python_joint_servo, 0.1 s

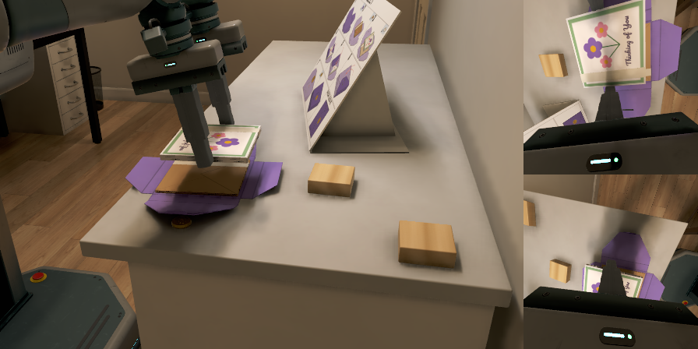R joints 95 46 -90 111 83 -86 -28, 621 -234 904, 21 0 -98, -98 -5 -21, 0. L joints 122 -2 -127 93 -67 55 173, 613 -71 904, 20 2 -98, -98 -4 -20, 0. Torso joints 603. Base. Camera 852 -924 1224, -18 88 -44, 98 19 -2
right.servo_j([1.662, 0.803, -1.579, 1.938, 1.455, -1.507, -0.481])
right.gripper.move(0.000)
left.servo_j([2.133, -0.039, -2.218, 1.617, -1.166, 0.954, 3.018])
left.gripper.move(0.000)
torso.move(0.603)
base.move(0.000, 0.000, 0.000)

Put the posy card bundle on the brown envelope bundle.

right.servo_j([1.660, 0.803, -1.577, 1.935, 1.458, -1.501, -0.485])
left.servo_j([2.130, -0.039, -2.214, 1.613, -1.165, 0.949, 3.015])
base.move(-0.006, 0.000, 0.010)
